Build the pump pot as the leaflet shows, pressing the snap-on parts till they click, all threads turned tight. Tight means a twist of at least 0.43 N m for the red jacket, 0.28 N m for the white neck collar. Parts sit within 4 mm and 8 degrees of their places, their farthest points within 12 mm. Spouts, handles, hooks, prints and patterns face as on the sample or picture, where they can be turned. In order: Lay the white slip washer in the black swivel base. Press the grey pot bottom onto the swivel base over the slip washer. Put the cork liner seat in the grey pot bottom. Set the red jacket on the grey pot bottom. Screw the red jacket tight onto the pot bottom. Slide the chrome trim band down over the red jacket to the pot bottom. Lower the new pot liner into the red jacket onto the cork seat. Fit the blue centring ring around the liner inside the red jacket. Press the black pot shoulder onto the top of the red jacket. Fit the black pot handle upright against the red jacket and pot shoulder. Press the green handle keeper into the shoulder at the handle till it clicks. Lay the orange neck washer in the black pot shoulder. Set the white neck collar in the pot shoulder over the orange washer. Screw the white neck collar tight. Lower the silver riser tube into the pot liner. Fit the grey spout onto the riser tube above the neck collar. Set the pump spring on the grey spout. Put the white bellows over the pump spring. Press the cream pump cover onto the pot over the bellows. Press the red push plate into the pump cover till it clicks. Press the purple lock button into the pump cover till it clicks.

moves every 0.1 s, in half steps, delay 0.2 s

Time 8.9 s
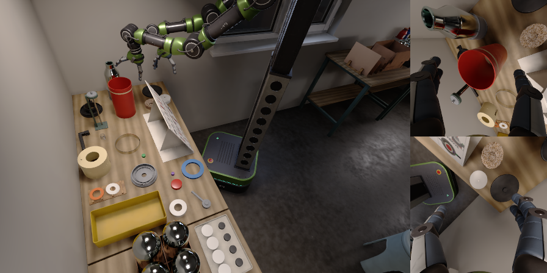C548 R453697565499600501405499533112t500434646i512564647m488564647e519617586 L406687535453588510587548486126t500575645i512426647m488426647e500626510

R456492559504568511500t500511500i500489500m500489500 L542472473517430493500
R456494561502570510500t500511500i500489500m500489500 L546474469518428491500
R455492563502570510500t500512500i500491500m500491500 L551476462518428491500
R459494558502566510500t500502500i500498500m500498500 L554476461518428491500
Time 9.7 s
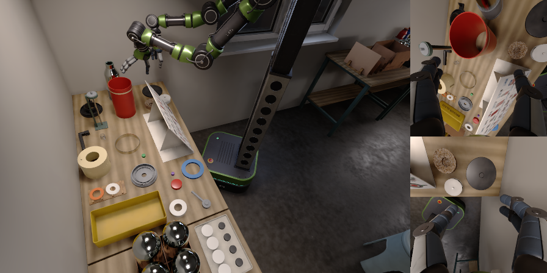C548 R438695584492599508452490587072t500456646i512544647m488544647e519618598 L419679524461592492572536560126t500575645i512426647m488426647e512636503

R493498514501516503500 L563474461519428489500
L565474462519428489500
L566474463517428488500
L568476464517428488500
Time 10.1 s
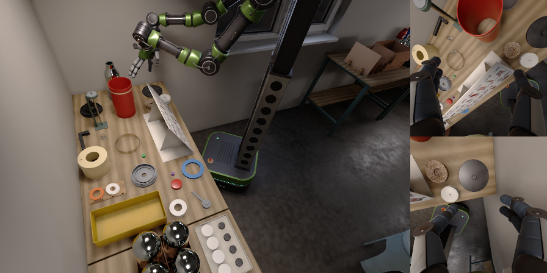C548 R435695588491599510467488594076t500453646i512546647m488546647e519618600 L429675517471595487542525587126t500575645i512426647m488426647e520641499

L569474466517428488500
L569474466517428488500
L569474466518428491500
L569474466518428491500
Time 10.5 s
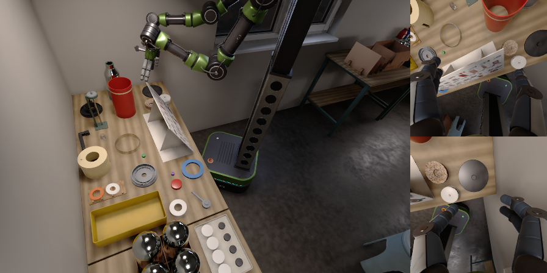C548 R435695588491599510467488594076t500453646i512546647m488546647e519618600 L440672511483598487505514599126t500575645i512426647m488426647e529644496

L569474466519426489500
L568474468517430488500
L563476470516434490500
L554480475513446491500
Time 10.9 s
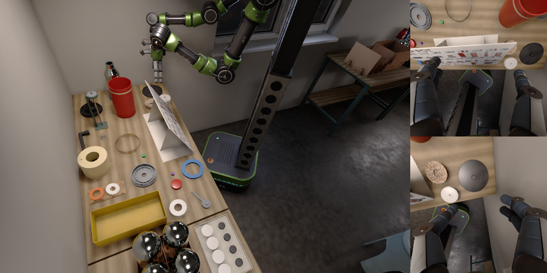C548 R435695588491599510467488594076t500453646i512546647m488546647e519618600 L451667506493599492465505593126t500575645i512426647m488426647e539648494

L544482481512456494500
L530488488507470494500
hold
hold
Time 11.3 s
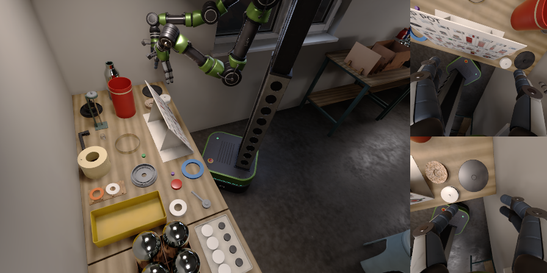C548 R435695588491599510467488594076t500453646i512546647m488546647e519618600 L459665502499600498440501580126t500575645i512426647m488426647e547649493

L504498500500498500500
hold
hold
hold
hold
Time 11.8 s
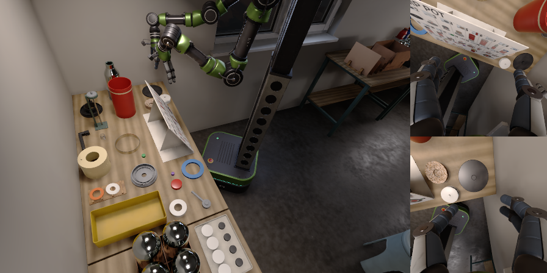C548 R435695588491599510467488594076t500453646i512546647m488546647e519618600 L461664501500600500434500575126t500575645i512426647m488426647e549649493

R506496501 L504498502
L505498503
R506496501
hold
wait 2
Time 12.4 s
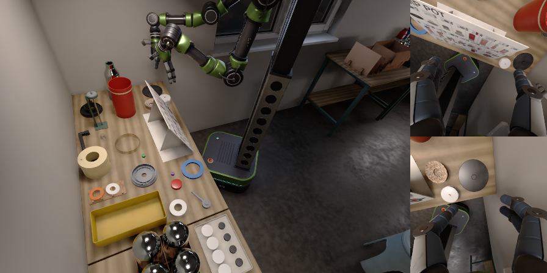C548 R435695588491599510467488594076t500453646i512546647m488546647e519619600 L462664501500600500434500576126t500575645i512426647m488426647e549649493

L502498501 B501501502
B504502508
B509505518
B514508528
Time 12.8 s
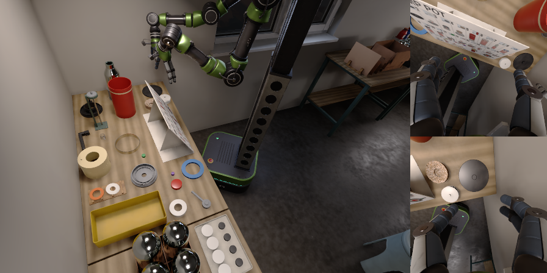C548 R435695587491599510467488593076t500453646i512546647m488546647e519619600 L462664501500600500434500575126t500575645i512426647m488426647e549649493

B519512537
B523514545
B526517553
B529519561
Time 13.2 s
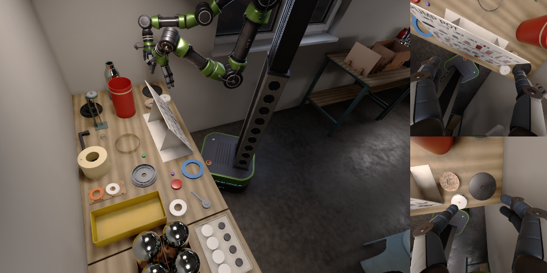C548 R424695570490599509458488590076t500453646i512546647m488546647e508618592 L459664487500600500428500569126t500575645i512426647m488426647e546649488

B532521567
B534523572
B536525575
B538525579
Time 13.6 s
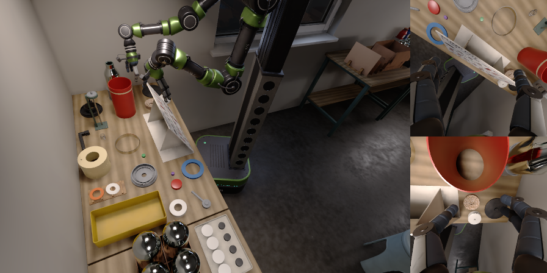C548 R409695538489599507444488582076t500453646i512546647m488546647e487619571 L457664461500600500417500556126t500575645i512426647m488426647e543649475

B539526581
B539526582
B539527581
B538526580
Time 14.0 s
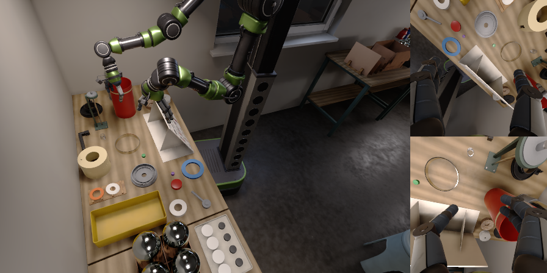C548 R397695481488599504425488565076t500453646i512546647m488546647e466619538 L462664419500600500405500533126t500575645i512426647m488426647e542649458

B536525577
B535523573
R504496505 B533521568
B530520562
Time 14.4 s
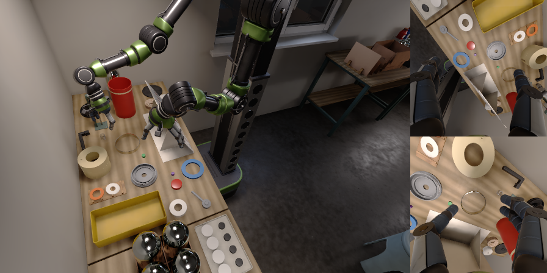C548 R399695428487599501412488545076t500453646i512546647m488546647e453619500 L477664384500600500400500510126t500575645i512426647m488426647e546649440

B526518556
B523515548
B520511540
B515509531
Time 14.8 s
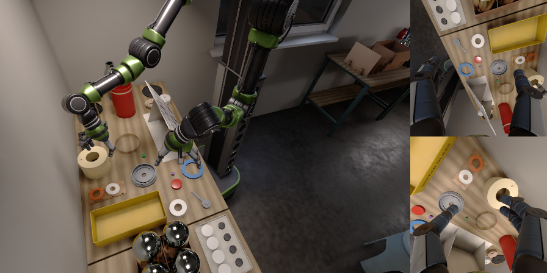C548 R409695389487599499405488528076t500453646i512546647m488546647e449619468 L494664360500600500400500491126t500575645i512426647m488426647e551649427

B510506522
B506504512
hold
hold
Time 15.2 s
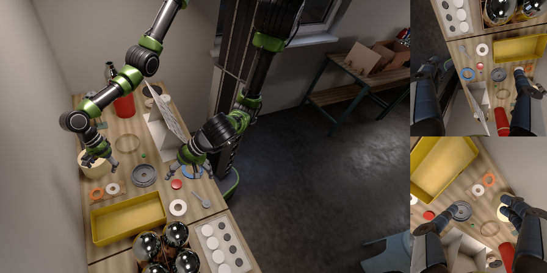C548 R416695372487599498403488520076t500453646i512546647m488546647e449619452 L503664350500600500401500483126t500575645i512426647m488426647e555649421

hold
L500498502
hold
hold
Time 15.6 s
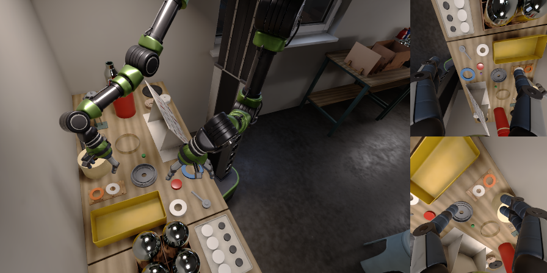C548 R416695372487599498403488520076t500453646i512546647m488546647e449619450 L503664350500600500401500483126t500575645i512426647m488426647e555649421

R500500502 L500502502
R500508504e498506496 L500510504e498510498
R500522504e498520496 L500522504e498524498
R500538504e498536496 L500538504e498540496
